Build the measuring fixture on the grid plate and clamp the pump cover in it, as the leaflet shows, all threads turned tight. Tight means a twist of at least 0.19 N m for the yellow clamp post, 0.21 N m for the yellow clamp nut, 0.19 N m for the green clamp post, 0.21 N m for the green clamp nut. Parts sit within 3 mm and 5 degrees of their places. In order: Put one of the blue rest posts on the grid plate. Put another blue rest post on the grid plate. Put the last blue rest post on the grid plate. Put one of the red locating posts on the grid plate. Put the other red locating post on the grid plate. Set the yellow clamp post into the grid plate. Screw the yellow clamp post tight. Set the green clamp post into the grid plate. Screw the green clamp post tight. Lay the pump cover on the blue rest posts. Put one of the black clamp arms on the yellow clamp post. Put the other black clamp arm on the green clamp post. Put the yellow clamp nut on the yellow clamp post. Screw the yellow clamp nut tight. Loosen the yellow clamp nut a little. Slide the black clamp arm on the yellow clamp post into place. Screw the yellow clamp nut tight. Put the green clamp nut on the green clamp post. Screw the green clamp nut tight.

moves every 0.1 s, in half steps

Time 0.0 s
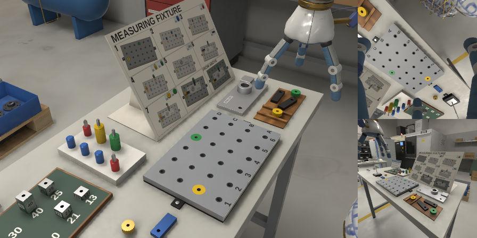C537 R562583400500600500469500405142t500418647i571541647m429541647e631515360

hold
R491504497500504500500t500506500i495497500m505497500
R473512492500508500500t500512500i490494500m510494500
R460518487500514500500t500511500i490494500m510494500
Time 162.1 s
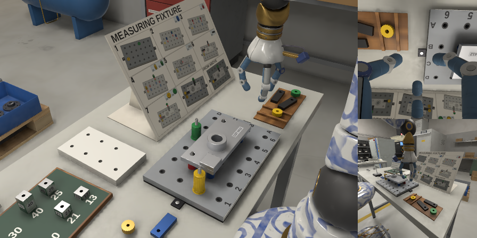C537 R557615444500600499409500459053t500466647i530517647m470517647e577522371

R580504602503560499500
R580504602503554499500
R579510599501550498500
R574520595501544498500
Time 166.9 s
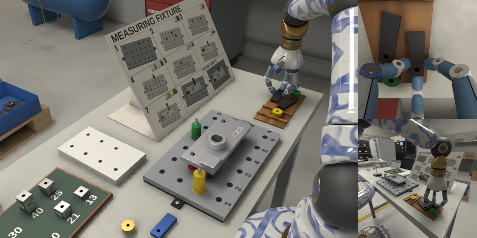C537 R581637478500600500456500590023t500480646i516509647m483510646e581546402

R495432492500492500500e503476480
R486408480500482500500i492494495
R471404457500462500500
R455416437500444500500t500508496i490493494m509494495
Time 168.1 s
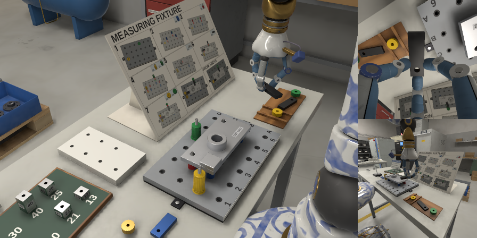C537 R556611441500600501400500495022t500480646i516509646m484509646e573520367

R453498431498430499500
R454498434497430501500
R454498434499430502500
R457498433499430502500
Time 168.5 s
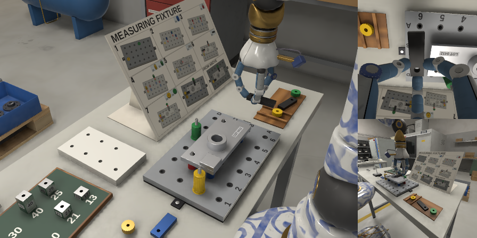C537 R546611426500600500416500446022t500480646i516509646m484509646e568516356

R455498432500430500500i489491494
R453498431500430500500
R453498431499430502500
R452498429499430502500
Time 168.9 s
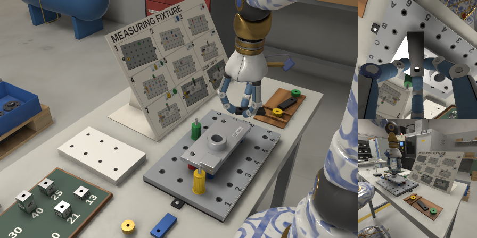C537 R536611412500600501454501411022t500480646i517508646m484509646e562515343

R449498426500428500500
R448498421500428500500e477504436
R444500415497430501500m509493495e481506435
R441502410497432501500
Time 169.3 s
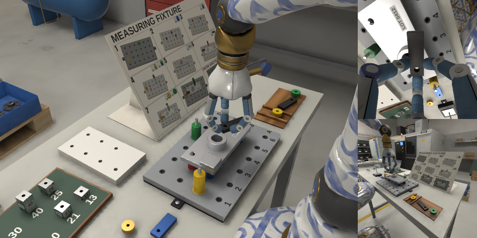C537 R525611395500600500504500400022t500480646i517508646m484509646e558515329

R438506409499436502500
R441512412499444502500e524502475
R456518435500462500500e528496504
R476522466498478499500e515496516
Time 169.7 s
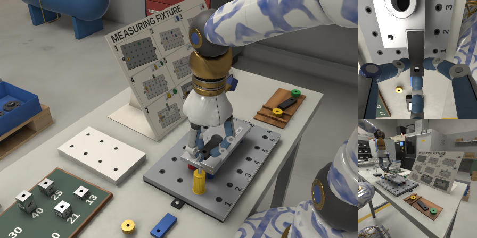C537 R514613378501600501543501410022t500480646i516508646m484509646e561516322

R488516485e503498514
hold
R500500500499500502500
hold
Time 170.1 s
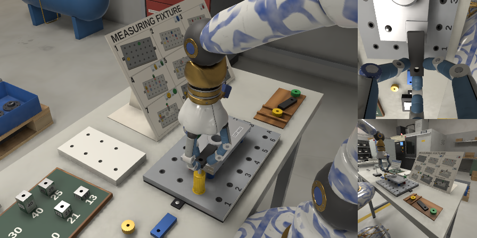C537 R512616376500600500546500411022t500480646i516508646m484509646e561516324

hold
hold
R497502501501502498500
R497504501501504498500
R497508501
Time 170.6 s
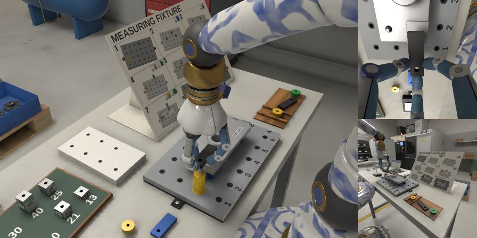C537 R512616376501600500545500411022t500480646i516508646m484509646e561516325

R499510502
R500510500
R500510500
R500512500
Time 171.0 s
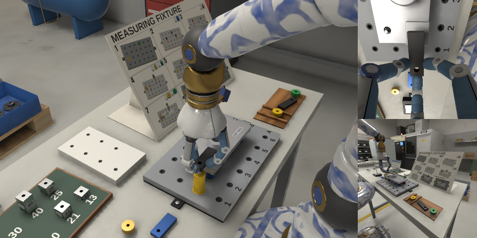C537 R512618376501600500545500411022t500480646i516508646m484509646e561515327

R500512500
R500510500
R500510500
R500512500
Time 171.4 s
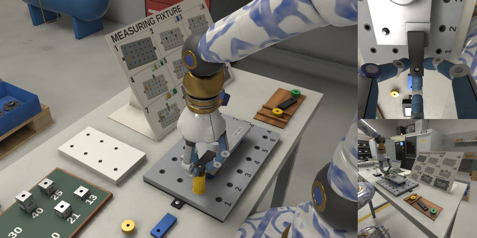C537 R512621376501600500545500411022t500480646i516508646m484509646e561515329

R500512500
R500510500
R500510500t500511495
hold
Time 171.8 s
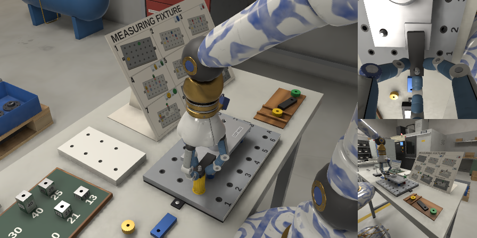C537 R512623376501600501545500411022t500480646i516508646m484509646e561515331

R500498500
hold
R500500500
hold
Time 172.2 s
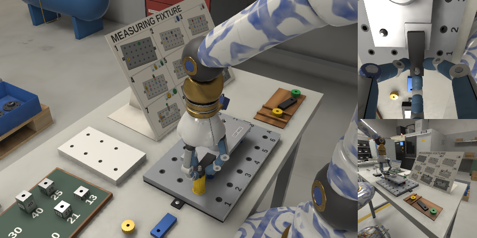C537 R512623376501600501545500411022t500480646i516508646m484509646e561515331

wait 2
Rt500508497i492493496m507495497
Rt500503499i497498499m502498499
R500500500499500497500t500499500i501500500m499500500
Rt500499500i501501500m499501500
R500500500500500500500t500498500i501501500m499501500
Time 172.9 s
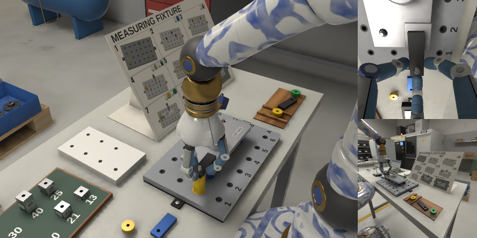C537 R512623376502600500545499411026t500478646i518510646m483510646e560515332

Rt500498500i502501500m498501500
Rt500495500i506503500m495503500
Rt500495500i505503500m495503500
Rt500497500i504503500
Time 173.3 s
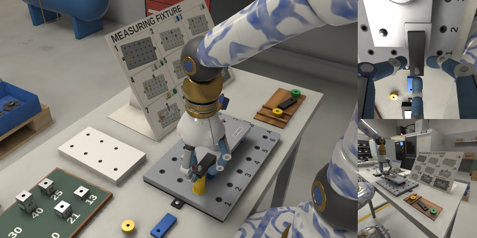C537 R512623376502600500545500411036t500473646i523512646m478512646e561515331

Rm497501500
hold
hold
R502494501
R501476503
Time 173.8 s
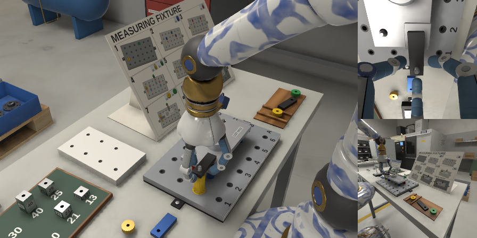C537 R512622376502600500545499411039t500473646i524513647m476513646e561515331

R506458507500502500500
R525458531500508500500
R547466558500516500500
R568482582500526500500
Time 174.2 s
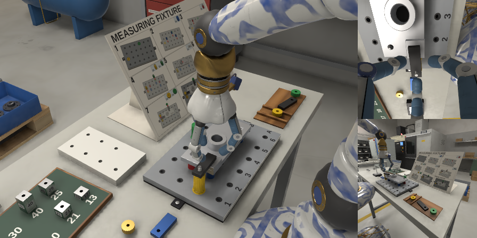C537 R519614385501600500537500407039t500473646i524513647m476513646e562515326

R578494595500532500500
R582500601501538498500
R582502601501542498500
R583502599503544499500
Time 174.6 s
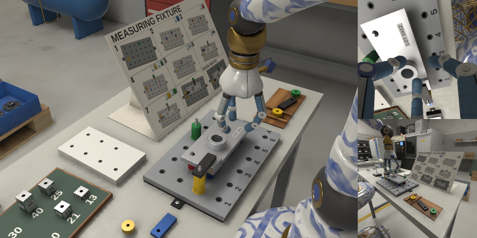C537 R536613405500600499510499401039t500473646i524513647m476513646e562515337

R585502599503546499500
R584502601501550498500
R582502601501550498500
R580502600503550499500e533514578
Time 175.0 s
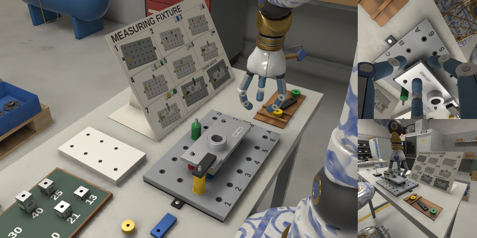C537 R551613423500600499480499402039t500473646i524513647m476513646e566516353

R583502599503550499500
R585504599503548499500
R582504601501546498500
R580502600501544498500
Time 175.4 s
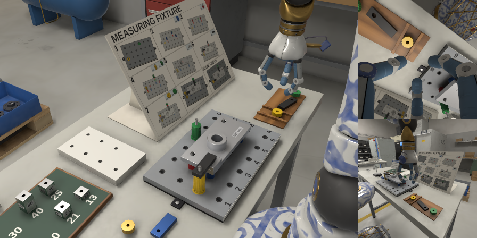C537 R571613447500600499444499417039t500473646i524513647m476513646e574521370

R579506597503540499500
R575516592503534499500
R568528582503528499500
R543540556503520499500
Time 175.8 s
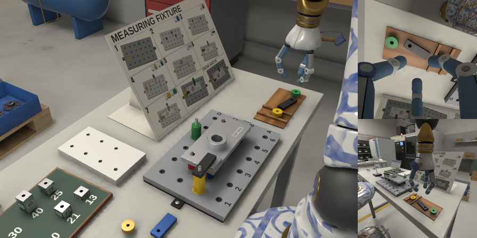C537 R586617465500600499426499432039t500473646i524513647m476513646e580531386

R519544528503512499500
R505528508
R501512503500502500500
R500500500
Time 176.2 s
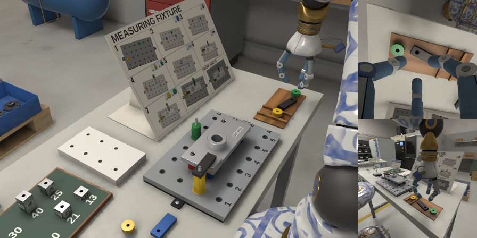C537 R587622467500600499424499435039t500473646i524513647m476513646e582534391

hold
hold
hold
R499504497500528500500t500498500i502501500m498502500
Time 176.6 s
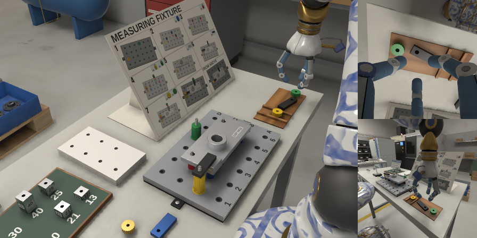C537 R587622467500600500422500437039t500473646i524513647m476513646e582534391

R498506495501556498500
R496506494501566498500
R497506497500566500500
R499508497500568500500
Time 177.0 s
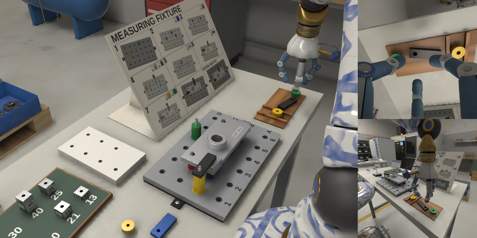C537 R587623466500600500403500474043t500471646i526514647m474515646e579534390

R501508498500568500500
R501506498500568500500
R500506500498566499500
R498506499498566499500
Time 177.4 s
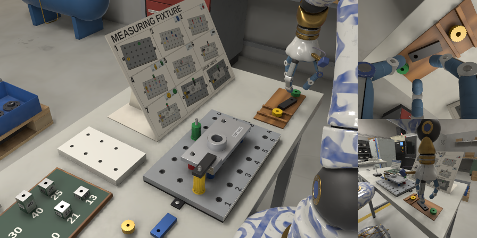C537 R587625465500600500405500530043t500471646i526514647m474515646e576534391

R498506499500568500500
R501506498500568500500
R501506498500566500500
R500506500500568500500
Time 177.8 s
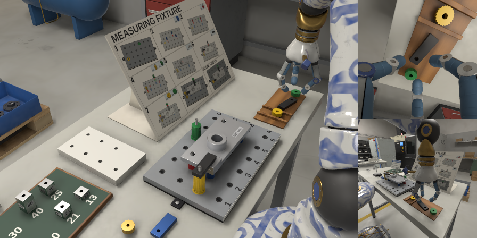C537 R587626465500600500430500572043t500471646i526514647m474515646e573534392

R500506500500568500500
R500508500500568500500
R500508500500566500500
R500508500498568499500
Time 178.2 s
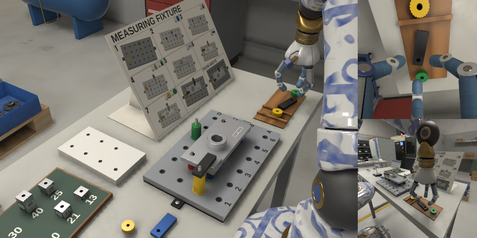C537 R587628465499600500474500597043t500471646i526514647m474515646e570534393

R498514499498562499500
R500530500501538498500
R500544500501514498500
R501542498
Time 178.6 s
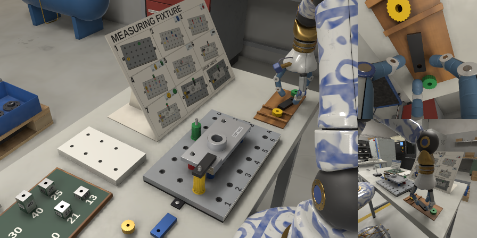C537 R587635465500600500498500600043t500471646i526514647m474515646e568537395

R501532498500500500500
R500516500
hold
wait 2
Rt500504500i496498500m503498500
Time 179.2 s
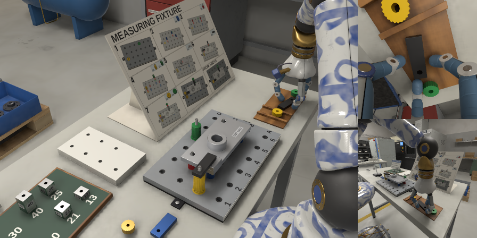C537 R587638465500600500498500600043t500471646i525514646m474515646e568538397

hold
Rt500504500i496498500m503498500
Rt500504500i496498500m503498500
Rt500504500i496498500m503498500
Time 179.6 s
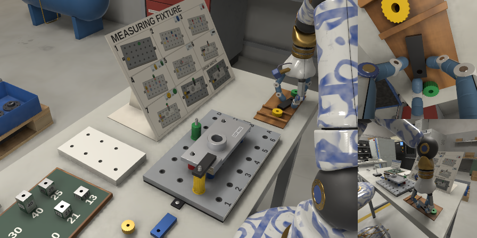C537 R586638465500600500498500600033t500476646i521512646m478513646e568538397

Rt500504500i496498500m503498500
Rt500504500i496498500m504498500
Rt500504500i496498500
Rt500501499i498499499m502499499
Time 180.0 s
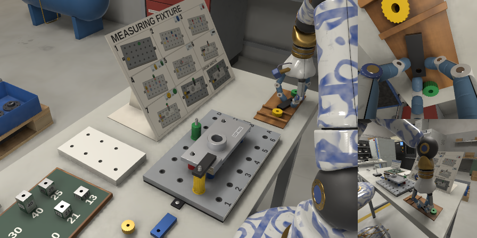C537 R586638465500600500498500600027t500480647i518510647m480511647e568538397

Rt500505498i492496496m507497497
Rt500509496i487493493m512494494
Rt500510496i486492493m513493494
hold
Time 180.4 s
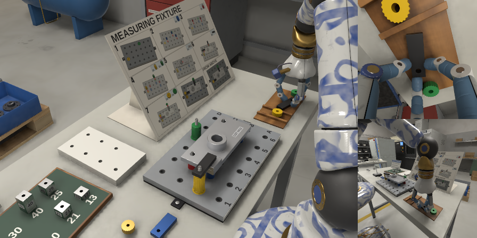C537 R586638465500600500498500600024t500481646i517510646m482510645e568538397

hold
R500484500m511495495
R498466499
R493438495500494500500
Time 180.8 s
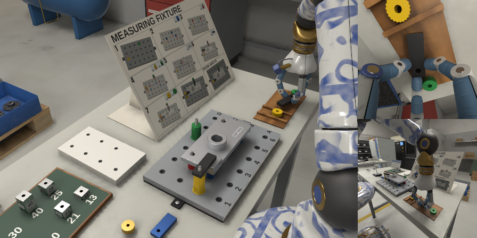C537 R586633465500600500497500600023t500481646i517510646m482510645e568537395

R481420489500486500500
R456414475500468500500
R434424461499452502500
R421446454499440502500
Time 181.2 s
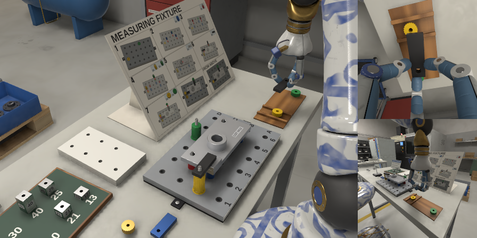C537 R576617459500600501471499596023t500481646i517510646m482510645e566529385

R416466450500436500500i488491494m512496495
R416484450498434499500
R418492451497434501500
R421498454497434501500
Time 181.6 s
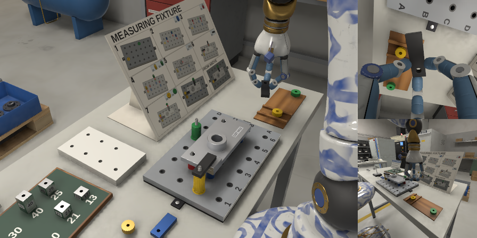C537 R558614448500600500429500571023t500481646i518509646m483510645e562523374

R425498455499436502500
R423498455499434502500
R423500455500434500500
R423500455498434499500
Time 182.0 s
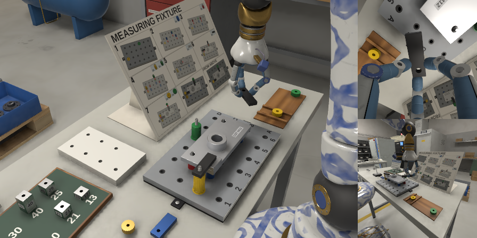C537 R542614439500600501404500529023t500481646i518509646m483510645e560520367

R419500453497436501500
R414500449499436502500
R411504446499436502500
R409506445499442502500t500509496i486492493m510495496
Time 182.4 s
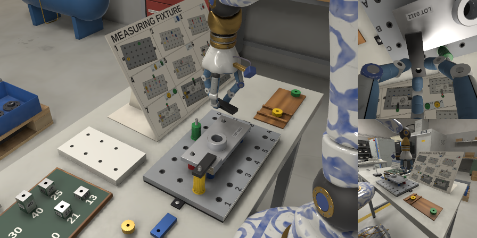C537 R526614429500600500401500487023t500481646i518509646m483510645e558519363

R418512451499454502500
R442518466499470502500
R466522481500484500500
R486516493500492500500
